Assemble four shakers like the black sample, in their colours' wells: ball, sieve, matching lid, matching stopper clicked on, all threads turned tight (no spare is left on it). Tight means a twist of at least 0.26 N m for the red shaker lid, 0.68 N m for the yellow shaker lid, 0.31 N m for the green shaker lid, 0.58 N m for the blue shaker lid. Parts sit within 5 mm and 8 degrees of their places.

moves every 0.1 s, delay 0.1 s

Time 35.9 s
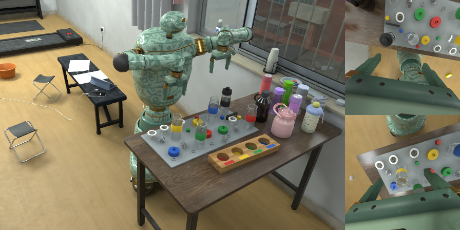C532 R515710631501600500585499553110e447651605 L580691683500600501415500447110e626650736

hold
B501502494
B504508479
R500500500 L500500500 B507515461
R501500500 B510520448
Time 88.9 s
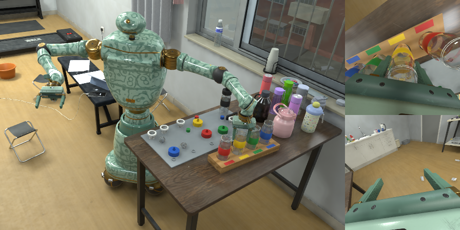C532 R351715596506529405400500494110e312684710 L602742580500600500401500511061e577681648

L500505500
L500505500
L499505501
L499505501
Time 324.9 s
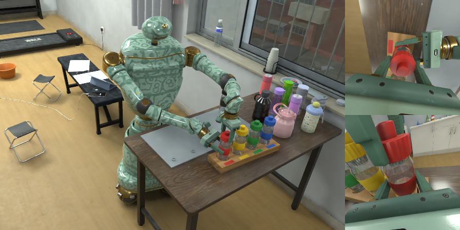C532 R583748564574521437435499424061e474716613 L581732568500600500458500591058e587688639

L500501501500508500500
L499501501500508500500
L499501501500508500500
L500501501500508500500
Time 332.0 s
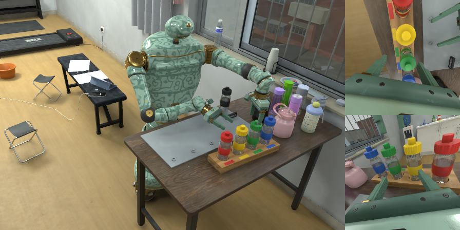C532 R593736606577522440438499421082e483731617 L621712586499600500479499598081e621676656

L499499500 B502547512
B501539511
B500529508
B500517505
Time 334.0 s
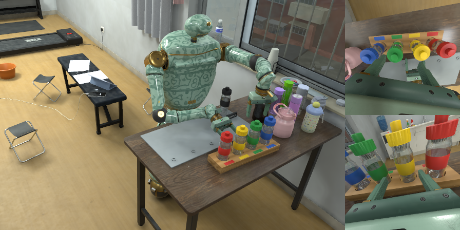C532 R595748592552521418416500446082e495738628 L617708587500600500405500469085e626664658

R499499501 L469506488500451501500
L474515490500452501500
L483520494500458500500
L492521497500466500500
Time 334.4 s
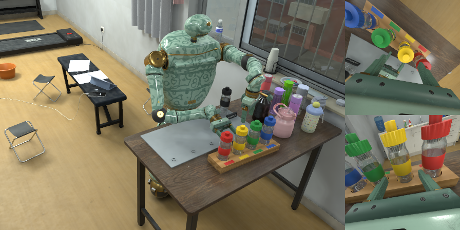C532 R594748591551521417415500448082e495739628 L604711582500600500448500414085e614663653

L497514499500480500500
hold
L499499500499499500500
L500499501
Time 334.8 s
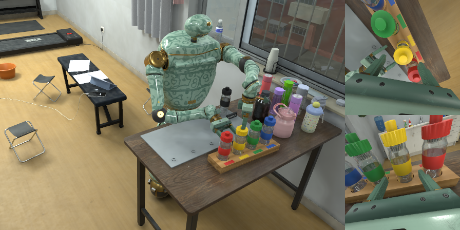C532 R594748591551521417415500448082e495739628 L602717581500600500478500402085e612666652

L501499501500500500500
hold
hold
R505500490 L499507499
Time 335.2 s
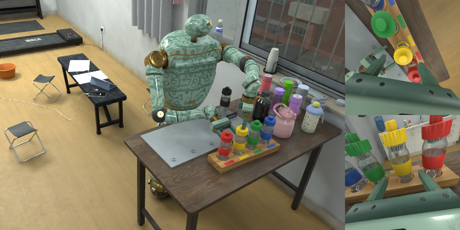C532 R594748591551521417415500448082e495739628 L602717581500600500479500402085e612666652

R511500480e510489489 L499516499
R515500473 L500522499
R516499473 L501522499
R514499476 L500518500
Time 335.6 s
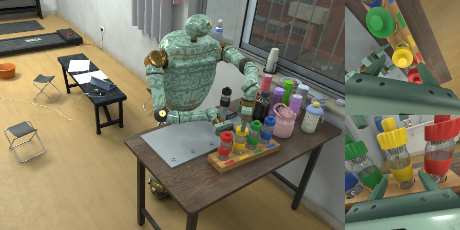C532 R598748584551521417415500448082e498735625 L602722580500600500478500402085e612669652

R511499482 L499514501
R506500490 L500507501
hold
hold
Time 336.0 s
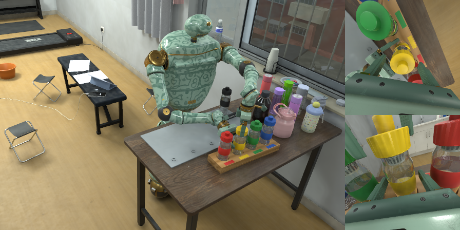C532 R603748576551521416415500448082e503732622 L602729580500600500478500402085e613672652

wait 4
R500500501
hold
hold
hold
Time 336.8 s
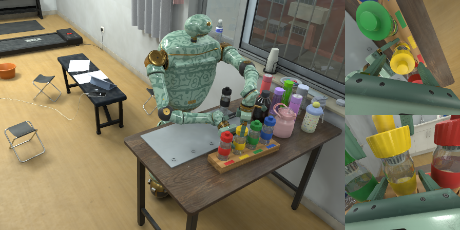C532 R603748576551521417415500448082e503732622 L602729580500600500478500402085e613672652

R500499500500500500460
R500499500500500500460
R500499500500500500460
R500499501500500500490
R500499501500500500490
R500499501499500500490
hold
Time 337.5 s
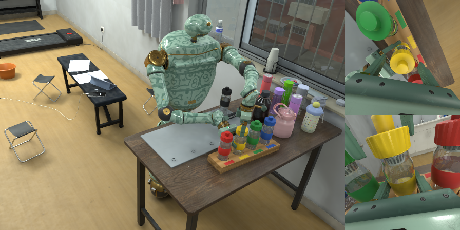C532 R604748576551521417415500448060e503732622 L602729580500600500478500402085e613672652

hold
R499500500
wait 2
R500500500500500500500 L500500500500500500460
L500500501500500500460
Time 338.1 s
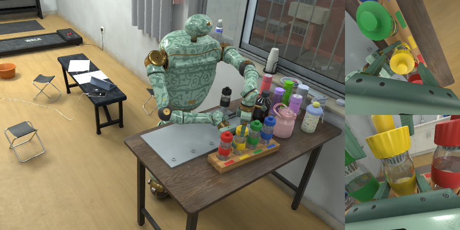C532 R604748576551521417415500448060e503732623 L602728580500600500478500402085e613672652

L500499501500500500460
L501499501500500500460
L501499501500500500490
L500500501500500500490
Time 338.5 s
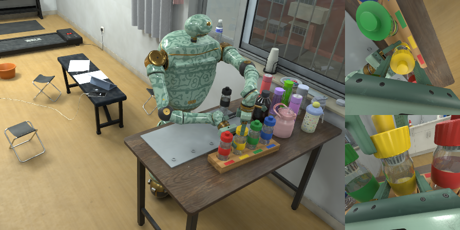C532 R604748576551521417415500448060e503732623 L602729580500600500478500402058e613672652

L500501501500512500490
L500502501500535500500
L500502501500551499500
L501502500500558499500
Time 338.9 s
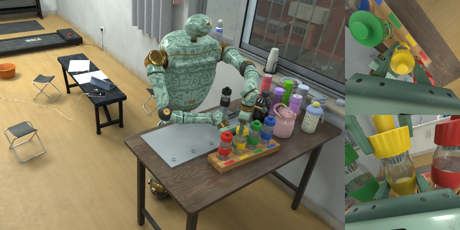C532 R603748576551520416415500448060e503732623 L602729581500600499441499419058e614673652

L501501500500558500500
L501501501500558500500
L500501501500558499500
L500501501500558499500
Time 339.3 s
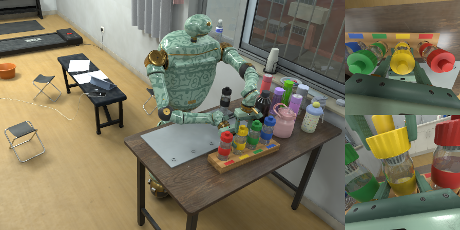C532 R604748576551521416415499448060e503732623 L602729581499600500402499479058e614675652

L500501500500558499500
L500501500500558500500
L500502501500558500500
L500501501500558500500
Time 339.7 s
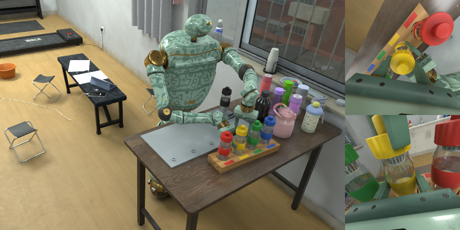C532 R604748576551520416415500448060e503732623 L602729581500600500425500567058e613678652

L500501501500558500500
L500502501500558500500
L500501501500557500500
L500501501500557500500
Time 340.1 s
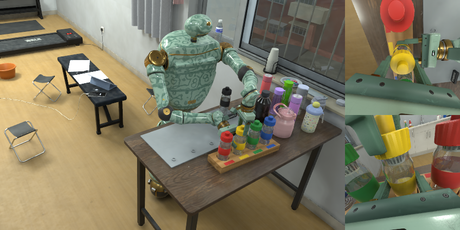C532 R604748576551520416415499448060e503732623 L602729581500600500488500599058e613680652

L500502501500558500500
L499502501500558500500
L499501501500558500500
L500501501500558500500
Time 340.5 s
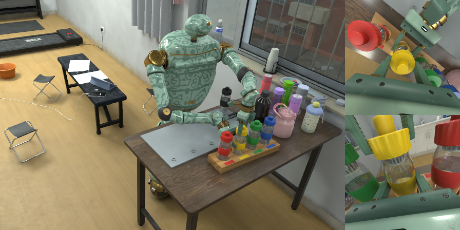C532 R604748576551520416415499448060e503732623 L602729580500600500566500575058e612681652

L500501501500558500500
L500501501500558500500
L500501501501546500500
L500501501501523501500
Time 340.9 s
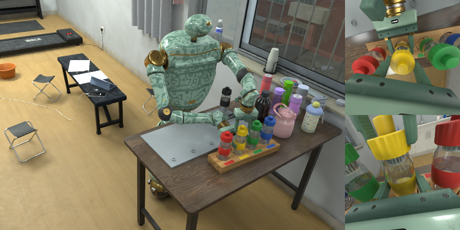C532 R604748576551520416415499448060e503732623 L602729580500600499600500504058e612683652

hold
L499501501500501501500
hold
L499501501
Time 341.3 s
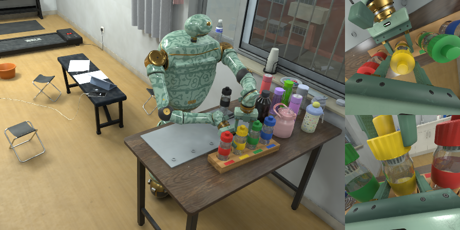C532 R604748576551520416415499448060e503732623 L602729580500600499600500492058e611683652

hold
L500501501501499501515
hold
hold
L499500501500500500500
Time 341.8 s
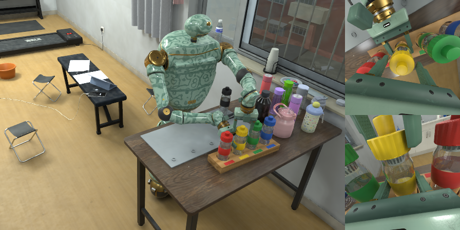C532 R603748576551521417415500448060e503732623 L603729580500600500600500492073e611683652

L499500501500488500500
L499500500500466500500
L500500500500449500500
L500500501500442500500
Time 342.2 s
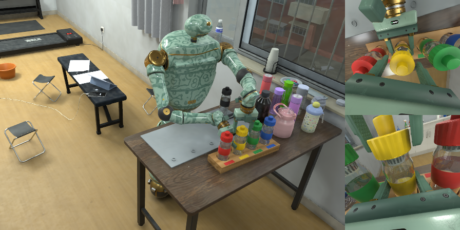C532 R604748576551521417415500448060e503732623 L602729580500600500597500523073e611683652

L500500501500442500500
L500500500500442500500e503495500
L500500500500442500500
L501499500500442500500
